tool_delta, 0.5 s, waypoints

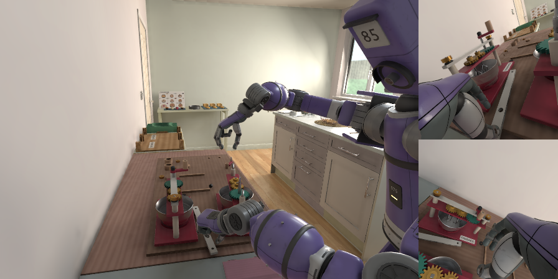R 74 268 851, 0 100 0, -100 0 10, 34, tips 15 22 124, 24 71 125, 6 72 126, -10 40 66. L 8 486 606, -5 95 30, 77 23 -59, 21, tips 15 -22 124, 15 -71 126, 7 -44 74, -10 -40 66. Base. Camera 542, 0 28 96, 100 0 0

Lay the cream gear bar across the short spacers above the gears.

R500500500i500500500m500500500r500500500 L495506493504504434500t500500500i500500500r500500500 B500500500
